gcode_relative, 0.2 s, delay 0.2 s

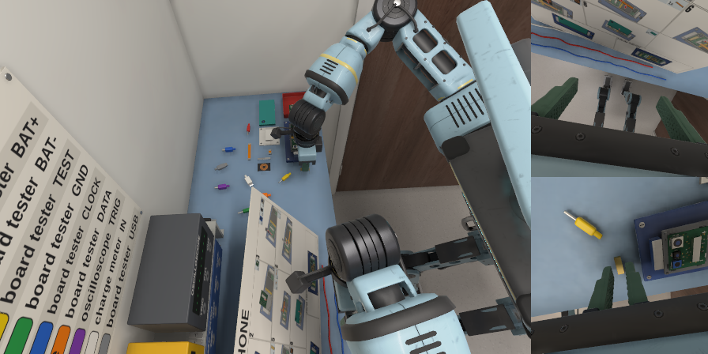R 471 -333 31, 0 -1 -100, -4 -100 1, 18. L 461 77 217, 0 0 -100, 0 -100 0, 110. Base. Camera 555 204 796, 5 -55 -83, -99 5 -9

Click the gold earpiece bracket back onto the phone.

T1 G91 G1 X-0.1 Y0.1 Z-2.6
